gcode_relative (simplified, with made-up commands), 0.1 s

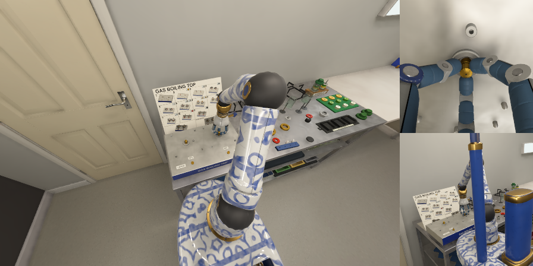R 485 -149 957, 0 0 -100, -92 39 0, 12, tips 0 -15 144, 13 6 144, -12 6 144. Base. Camera 13 128 1595, 61 -19 -77, -31 -95 0

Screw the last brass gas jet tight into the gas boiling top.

G91 G1 X0.0 Y0.0 Z0.0 A0.0 B0.0 C0.0 S17.4
M100 (thumb) 0.0 1.0 -0.1
M100 (index) 1.0 0.0 0.0
